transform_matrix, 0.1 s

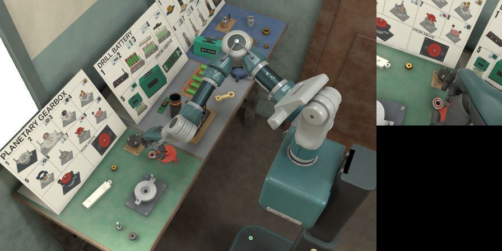R 534 34 73, 5 21 -98, 97 -24 0, 26, tips 16 18 107, 16 76 107, 6 43 74, -10 40 66, -21 39 60. Base. Camera 48 621 1265, 29 -51 -81, -88 -47 -2
matrix: 0.237 0.970 0.054 0.534 0.947 -0.243 0.208 0.034 0.215 0.001 -0.977 0.073; gripper: 0.026; thumb: 0.016 0.018 0.107; index: 0.016 0.076 0.107; middle: 0.006 0.043 0.074; ring: -0.010 0.040 0.066; little: -0.021 0.039 0.060
base: 0.000 0.000 0.000

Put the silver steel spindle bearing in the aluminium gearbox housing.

matrix: 0.390 0.917 0.090 0.544 0.897 -0.400 0.190 0.011 0.210 0.007 -0.978 0.058; index: 0.017 0.076 0.107; middle: 0.006 0.044 0.074
